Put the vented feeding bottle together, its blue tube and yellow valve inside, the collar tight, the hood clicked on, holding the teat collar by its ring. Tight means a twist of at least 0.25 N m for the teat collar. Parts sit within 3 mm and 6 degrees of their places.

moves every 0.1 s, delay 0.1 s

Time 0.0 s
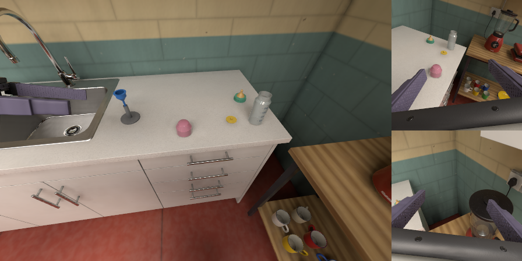C546 R632506283529540587591517462128e627542188 L437548315589532532543464417128e376581242

hold
B501500504
B505500515
B510500530
R499500503 L499501501 B514501544
B518501556
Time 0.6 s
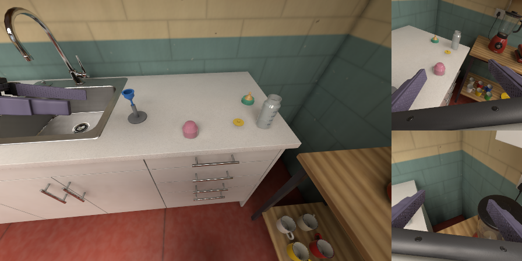C546 R632506283528540587591517462128e626542185 L437548315589532533543464417128e376581244

R499500501 L499500500 B520501564
L499500500 B522501568
B522501569
B521501567
B519502562
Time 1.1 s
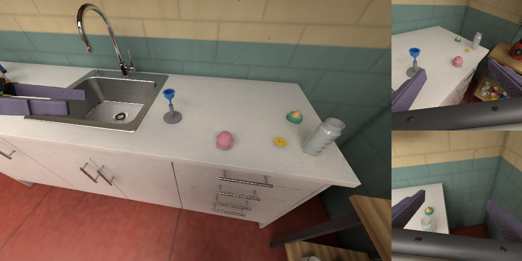C546 R632506284529540587591517462128e626542183 L436548315589532533543464417128e376581244

B517501554
B513501542
L501500500 B509500528
B504500513
R501500497 L502499500 B502500498
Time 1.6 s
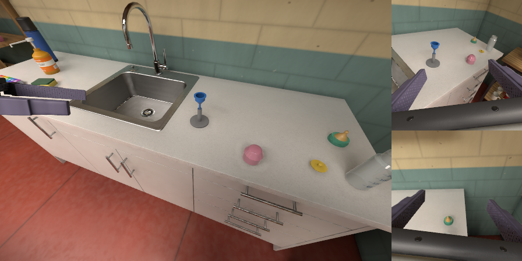C546 R632506284529540587591517462128e627542187 L436548315589532532543464417128e376581242

B505500482
B510500467
B515499455
R501500501 B518499444
R501500499 L501500501 B520499436
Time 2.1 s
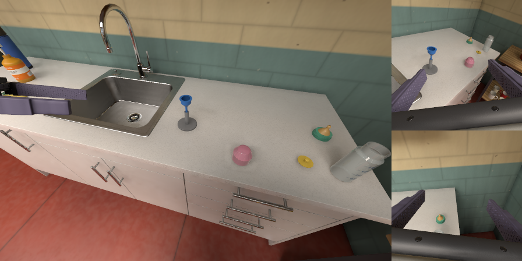C546 R632506283529540587591517462128e627542189 L437548315589532532543464417128e375581239

B522499432
B522499431
B521499433
B519498438
B517499447
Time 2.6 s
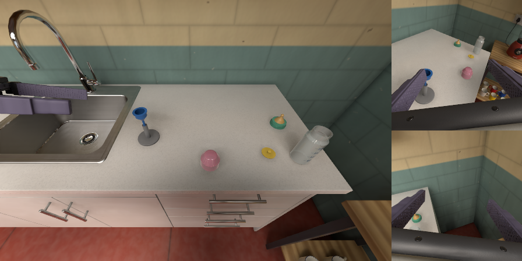C546 R632506283529540587591517462128e627543189 L437548316589532532543464417128e375581238

B513499459
B508500473
R500499500 L499500499 B503500488
R499499500 L499500498
R499500501
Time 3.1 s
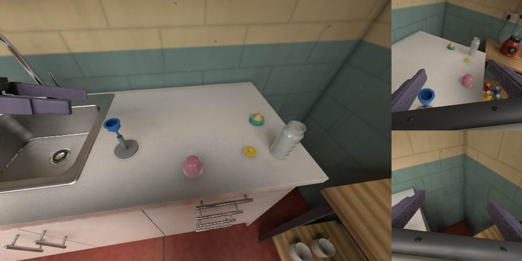C546 R632505283528540587591517462128e626542187 L437548316589532532543464417128e375581243

hold
hold
hold
L500507506501495505460
L500515512502491510460
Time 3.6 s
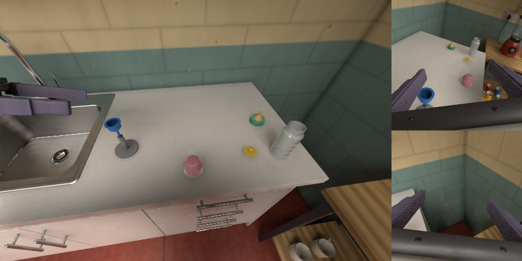C546 R632506284529540587591517462128e627542188 L437548316588533534544465418128e376581242

L500517514502490512460
L500517514501489512500
L500517514500489513469
L500517513500489513500
L499516513499489512500
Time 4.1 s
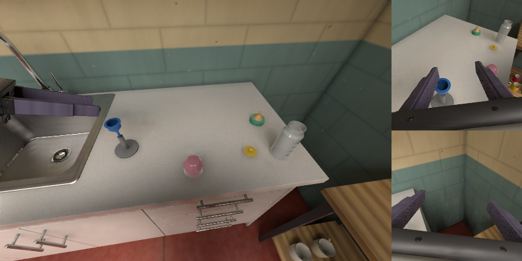C546 R632506284529540587591517462128e627542188 L437558324570551550567480428075e372577239

L499517513498490512500
L499516513498490512500
L499516512498489512500
L498516511498489511500
L498514510497491510500
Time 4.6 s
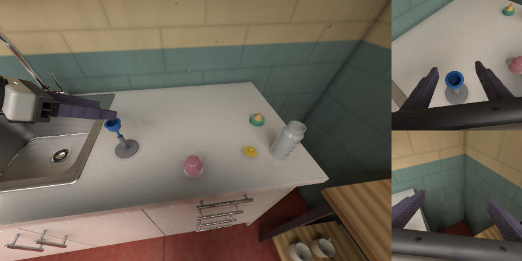C546 R632506284529540587591517462128e627542188 L436567331544567560583495444075e367564241

L499508507498495506500
L500502503500498502500
hold
L500500499
L500502500
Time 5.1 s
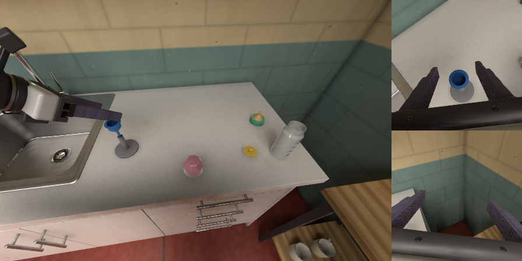C546 R632506284529540587591517462128e627542188 L436570333534571561587500451075e367561246

L500509500
L500516499
L500517499
L500515500
L500509500
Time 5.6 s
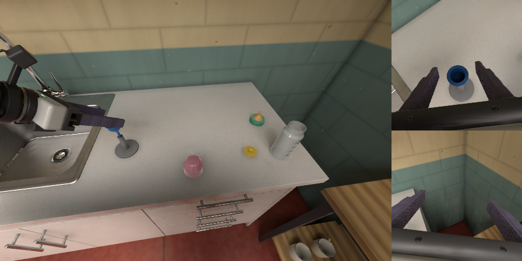C546 R632506284529540587591517462128e627542188 L436577333535571561587500450075e367562243

hold
hold
hold
L500500500500500500467
hold
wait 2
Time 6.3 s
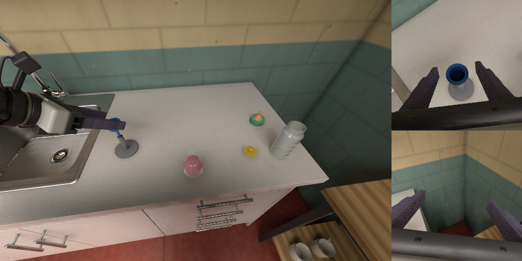C546 R632506284529540587591517462128e627542188 L436578333535571561587500450074e366563242

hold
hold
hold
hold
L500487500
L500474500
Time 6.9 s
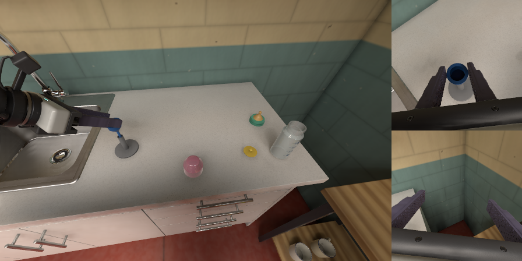C546 R632506284529540587591517462128e627542188 L436578333535571561587500450044e366563242

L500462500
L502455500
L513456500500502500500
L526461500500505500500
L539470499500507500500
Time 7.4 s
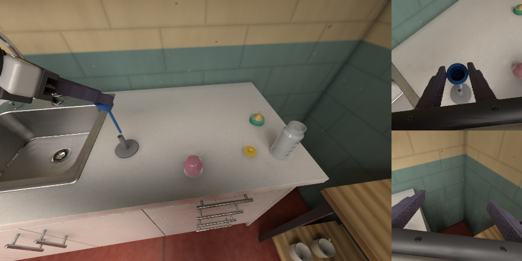C546 R632505284529540587591517462128e627542188 L439556333536571560586500449044e370558256

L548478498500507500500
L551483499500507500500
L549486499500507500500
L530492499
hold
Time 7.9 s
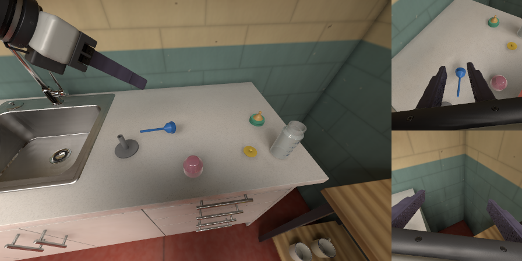C546 R632506283529540587591517462128e626542188 L465545332543572555578501438042e385552281

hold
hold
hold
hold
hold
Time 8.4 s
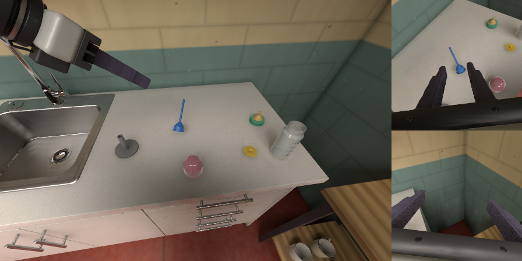C546 R632506284529540587591517462128e627542188 L465545332543572555578500438042e387552282

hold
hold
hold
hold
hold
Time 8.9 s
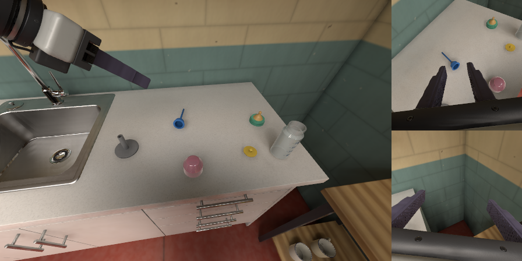C546 R632506284529540587591517462128e627542188 L465545332543572555578500438042e387552282

L503505501497507502533
L505511501495514505500
L506513501495517506500
L506513501495517506500e502493503
L505512501495516506500e501491503
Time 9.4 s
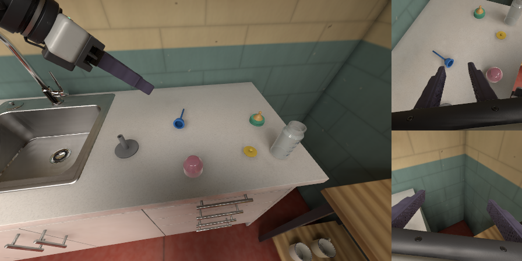C546 R632506284529540587591517462128e627542188 L467550333548578540564500423057e389552284

L504511502496516506500e507494507
L504512502497516507500e507491507
L504512502497516507500e504488505
L503512501497516507500e504486505
L503512501497516507500e508489507
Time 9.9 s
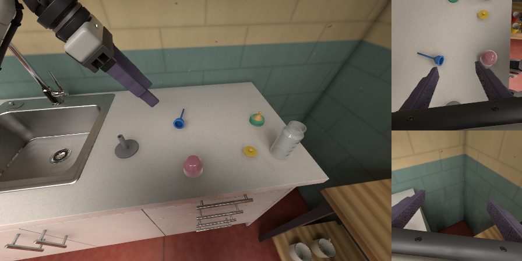C546 R632505284529540587591517462128e627542188 L469556334546587519537500407075e391547287

L503512502498516507500e508485507
L503512503499516507500e509485507
L502511503500516508500e511487509
L503511503500516508500e512486507
L503512503500516508500e511485506
